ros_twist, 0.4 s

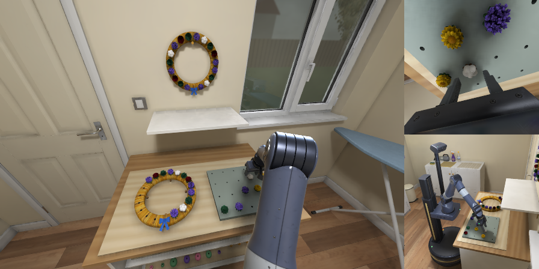R 559 -258 78, 34 -2 -94, 6 100 0, 54. Base. Head -10 30. Camera 30 137 691, 85 -15 -50, -17 -98 0

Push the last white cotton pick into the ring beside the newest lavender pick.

twist: {linear: {x: 0.000, y: -0.002, z: -0.047}, angular: {x: 0.00, y: 0.00, z: 0.00}}
gripper: {position: 0.045}
cmd_vel: {linear: {x: 0.000, y: 0.000}, angular: {z: 0.000}}
head: {pan: 0.00, tilt: 0.00}
